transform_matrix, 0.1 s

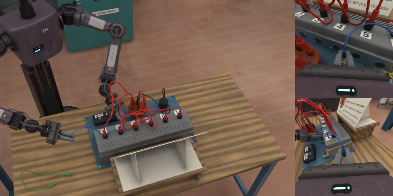R 604 -177 182, 63 63 -46, 71 -71 0, 12. L 636 142 78, 85 -7 -52, -8 -100 0, 12. Base. Camera 1548 -531 1590, -47 45 -76, 68 73 1
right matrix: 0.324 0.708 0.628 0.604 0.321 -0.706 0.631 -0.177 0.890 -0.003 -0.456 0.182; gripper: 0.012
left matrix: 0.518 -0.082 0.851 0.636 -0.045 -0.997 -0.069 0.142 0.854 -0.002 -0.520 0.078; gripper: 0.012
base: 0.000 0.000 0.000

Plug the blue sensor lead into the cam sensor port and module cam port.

right matrix: 0.324 0.708 0.627 0.605 0.321 -0.706 0.631 -0.177 0.890 -0.003 -0.456 0.181; gripper: 0.000
left matrix: 0.527 -0.082 0.846 0.635 -0.043 -0.997 -0.070 0.141 0.849 0.000 -0.528 0.076; gripper: 0.027
